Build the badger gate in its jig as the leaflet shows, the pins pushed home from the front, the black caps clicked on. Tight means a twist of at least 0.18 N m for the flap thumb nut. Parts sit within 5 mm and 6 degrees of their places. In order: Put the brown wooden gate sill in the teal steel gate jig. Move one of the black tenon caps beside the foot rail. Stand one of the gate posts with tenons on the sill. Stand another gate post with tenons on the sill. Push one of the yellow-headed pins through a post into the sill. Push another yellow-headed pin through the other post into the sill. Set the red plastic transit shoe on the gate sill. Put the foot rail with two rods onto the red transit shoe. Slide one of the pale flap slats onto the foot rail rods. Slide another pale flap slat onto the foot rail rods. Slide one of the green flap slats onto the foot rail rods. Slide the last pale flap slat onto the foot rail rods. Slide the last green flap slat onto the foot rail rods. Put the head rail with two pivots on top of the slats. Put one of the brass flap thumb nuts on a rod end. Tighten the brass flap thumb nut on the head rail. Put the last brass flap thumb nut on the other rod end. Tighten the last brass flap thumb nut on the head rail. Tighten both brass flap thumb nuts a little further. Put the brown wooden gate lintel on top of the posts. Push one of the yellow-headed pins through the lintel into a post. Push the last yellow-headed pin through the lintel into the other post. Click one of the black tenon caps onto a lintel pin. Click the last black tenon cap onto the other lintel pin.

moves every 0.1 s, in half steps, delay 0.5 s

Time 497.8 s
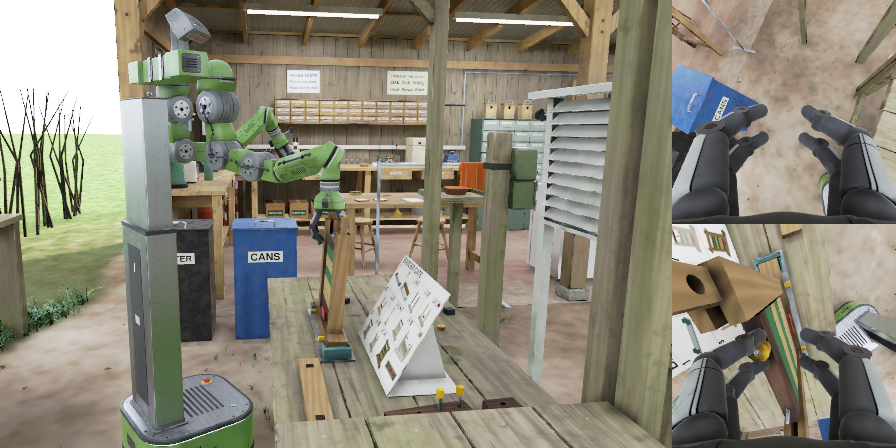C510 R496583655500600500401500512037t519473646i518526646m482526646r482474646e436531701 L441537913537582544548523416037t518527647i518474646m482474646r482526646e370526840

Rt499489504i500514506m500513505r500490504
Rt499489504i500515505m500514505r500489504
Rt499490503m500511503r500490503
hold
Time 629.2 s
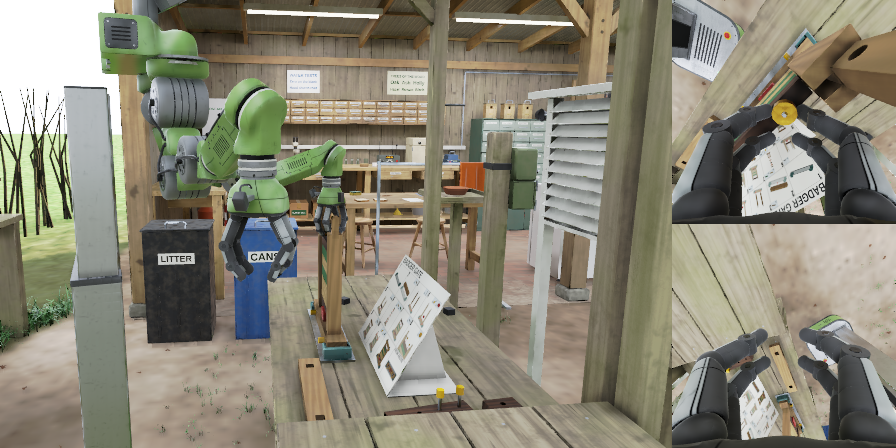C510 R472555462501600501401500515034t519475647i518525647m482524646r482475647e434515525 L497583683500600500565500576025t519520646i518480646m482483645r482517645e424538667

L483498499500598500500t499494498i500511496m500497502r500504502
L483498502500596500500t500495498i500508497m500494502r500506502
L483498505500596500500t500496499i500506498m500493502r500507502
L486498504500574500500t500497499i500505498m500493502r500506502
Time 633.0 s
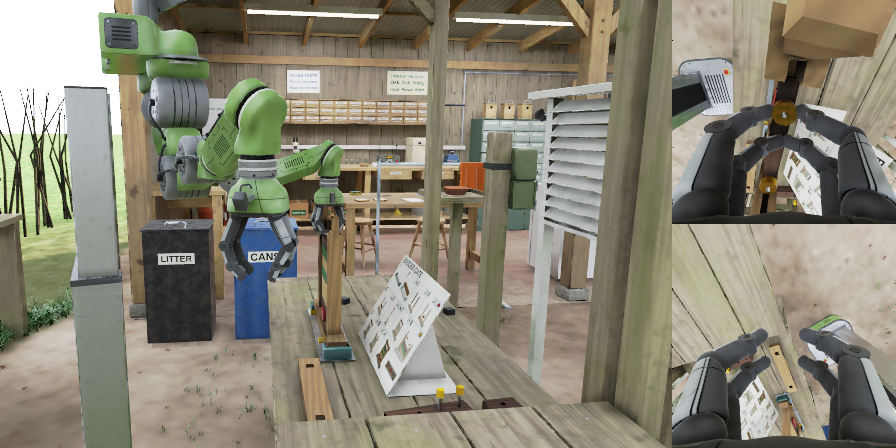C510 R472555462501600501401500515034t519475647i518525647m482524646r482475647e434515525 L495583681500600499598500521020t519518645i518482645m482495641r482505641e421536667

Lt500496499i500505499m500493502r500506502
L497500500t500497499i500504499r500505502
L498500499500492500500t500498499i500503499r500503501
L502500497500460500500t500499500i500501500m500501500r500499500e507498501
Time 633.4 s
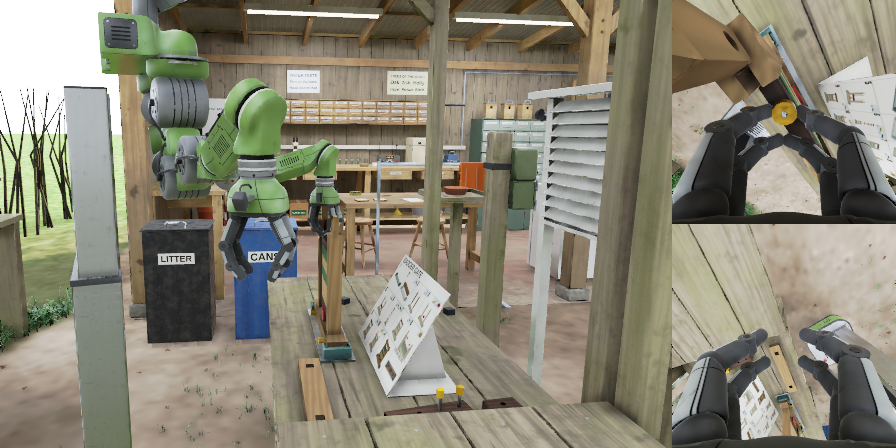C510 R472555462501600501401500515034t519475647i518525647m482524646r482475647e434515525 L492583682500600500588500452022t518519647i518481646m482493643r482507643e417534666

L508500496500424500500t500501500i500500499m500503499r500497499
L511500499500406500500t500501500i500499500m500501499r500499499
L513500500500402500500t500502500i500499500
L512498501500402500500t500502500i500498500m500497500r500503500
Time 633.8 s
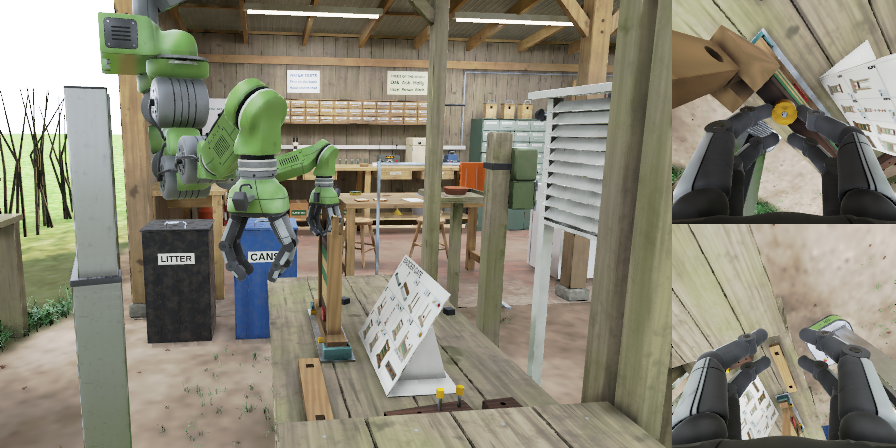C510 R472555462501600501401500515034t519475647i518525647m482524646r482475647e434515525 L491583682500600500583500444023t518520647i518481647m482487645r482513645e417533666

L511498506500404500500t500504500i500496500m500493501r500507501
L511498509500404497500t500502500i500497500m500491502r500509502
L508498509500410497500m500492502r500508502
L502498507500444500500m500494501r500506501
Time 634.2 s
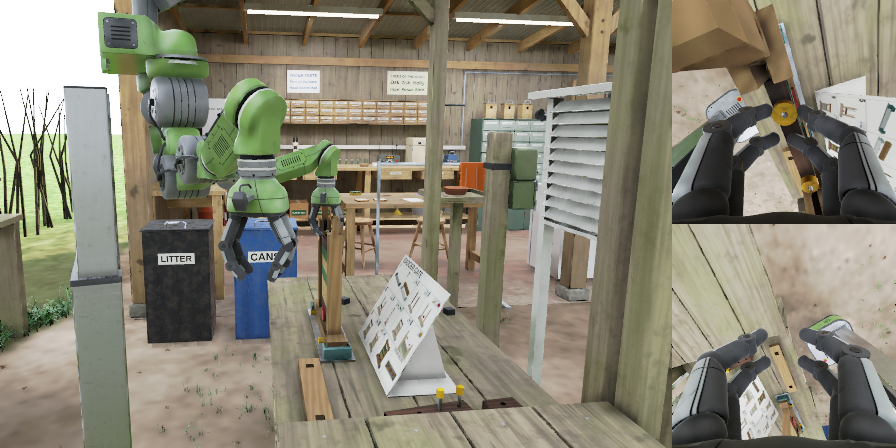C510 R472555462501600501401500515034t519475647i518525647m482524646r482475647e434515525 L493583681500600500599500489026t518521647i518479647m482488644r482512645e419534666

L498498503500480500500
hold
L497498500
Lt500496500i500504500m500502501r500498501
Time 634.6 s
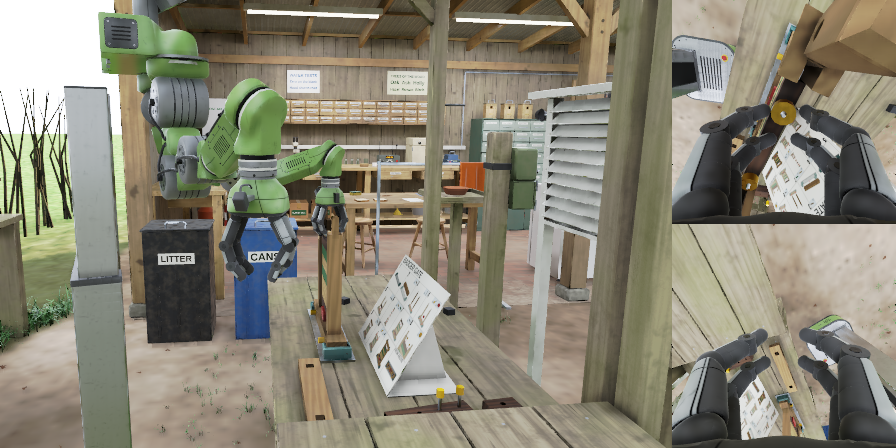C510 R472555462501600501401500515034t519475647i518525647m482524646r482475647e434515525 L497583682500600500581500558032t518525647i518476647m482482645r482518645e422537667

L497498500500502500500t500494500i500505500m500504501r500496501
L497498500500504500500m500504500r500496500
L497498500500504500500t500495498i500507498m500506498r500493498
L497498500500510500500t500499500i500502500m500502500r500498500
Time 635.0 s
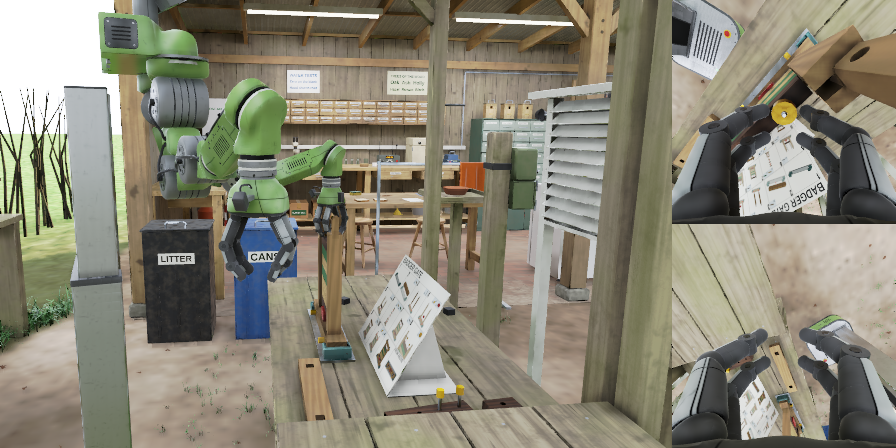C510 R472555462501600501401500515034t519475647i518525647m482524646r482475647e434515525 L497583683500600500564500577033t518525647i518476647m482476646r482523646e423537667

L492498497500540500500
L488498493500574500500t500499500
L484500495500590500500i500503499r500501500
L482500496500594500500t500498499
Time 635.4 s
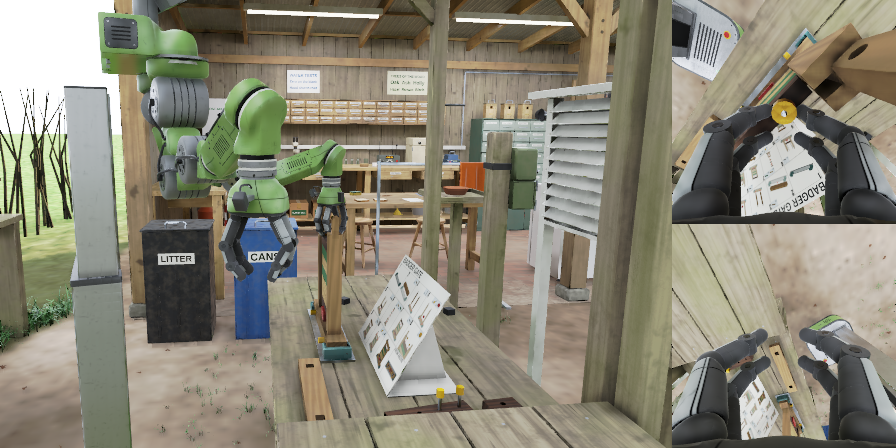C510 R472555462501600501401500515034t519475647i518525647m482524646r482475647e434515525 L497583683500600500565500576024t518520647i518480647m482480647r482520647e423537667

L481500498500596500500
L483500499500598500500i500503499
L485498503500598500500t500498499
L485498506500590500500i500503499
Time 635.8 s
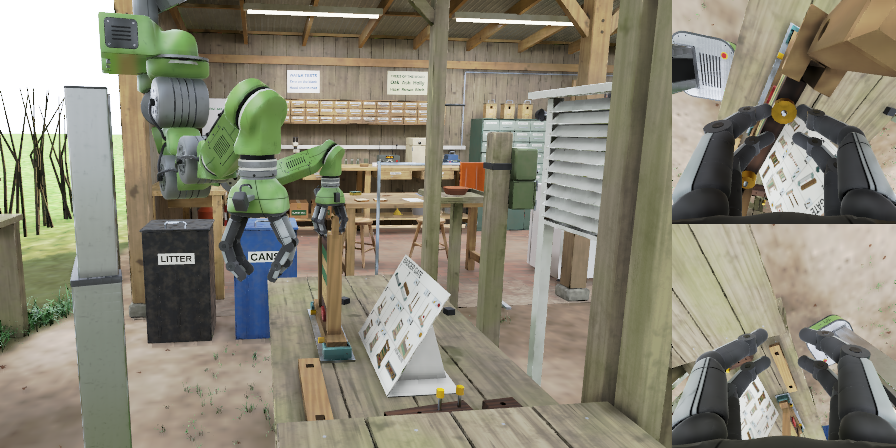C510 R472555462501600501401500515034t519475647i518525647m482524646r482475647e434515525 L496582682500600500589500546025t519520647i518479648m482481647r482519647e422536667

L489498504500556500500
Li500504499
hold
hold
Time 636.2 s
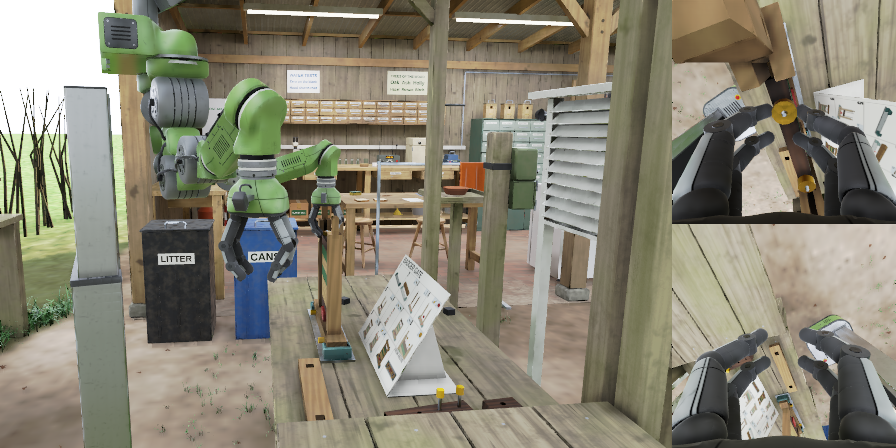C510 R472555462501600501401500515034t519475647i518525647m482524646r482475647e434515525 L493583681500600500597500475024t519520647i518480647m482481647r482519647e419535666

L503498500500460500500t499503500i500498499m500495500r500505500
L510498497500420500500t499504500
L512500497500406500500t500505500i500497499
L511500499500404500500t500503500i500497500m500498500r500502500
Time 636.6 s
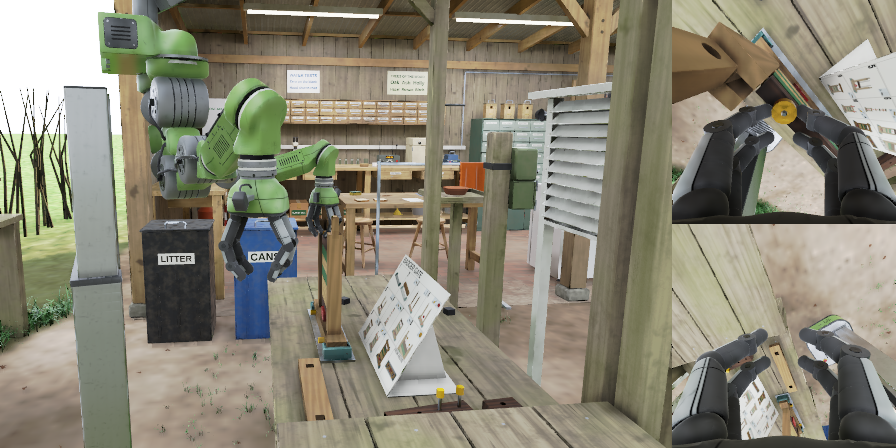C510 R472555462501600501401500515034t519475647i518525647m482524646r482475647e434515525 L491583682500600500583500444024t519520647i518480647m482481647r482519647e417533666

L510498503500402500500
L511498506500402500500
L509500507500404500500
L508500509501410498500
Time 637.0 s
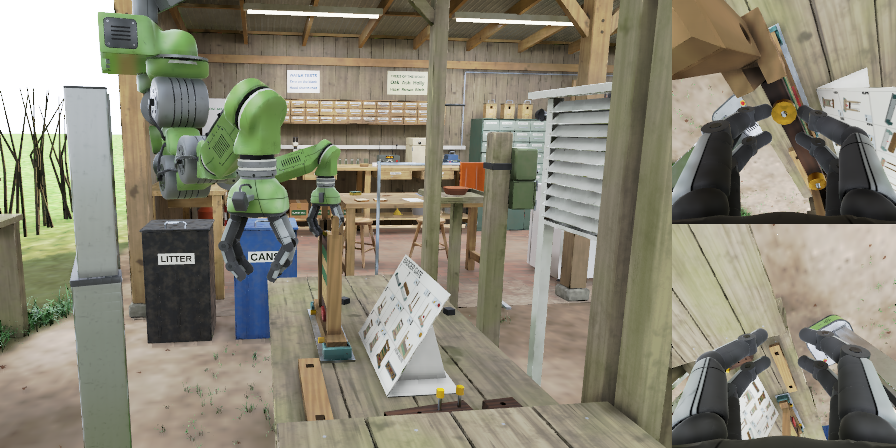C510 R472555462501600501401500515034t519475647i518525647m482524646r482475647e434515525 L493582681500600500598500479028t518523647i518478646m482477647r482523647e418534666

L505498507500444497500
L500498503498480499500
L496498502
hold
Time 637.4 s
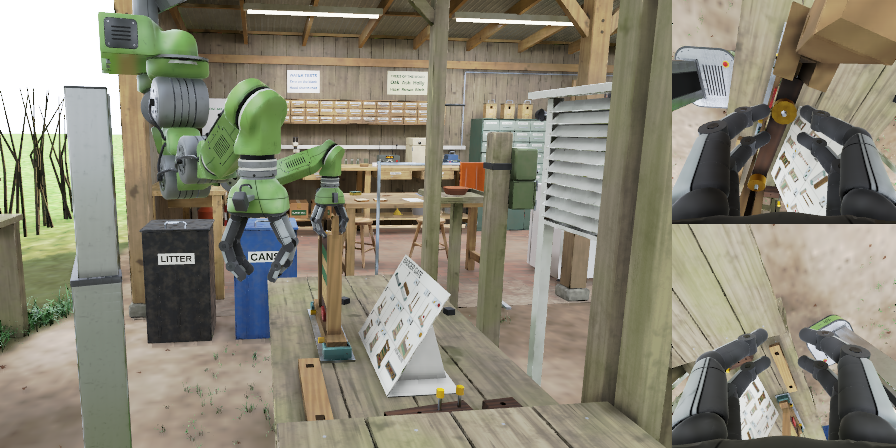C510 R472555462501600501401500515034t519475647i518525647m482524646r482475647e434515525 L496582682499600500586500550033t518525647i518476646m482476647r482524647e422536667

L497500500500502500500t500497500i500502501m500504500r500497500
L497500500t500495500i500504501m500505500r500495500
L494498501500504500500
Lt500496499i500506498m500506498r500494498
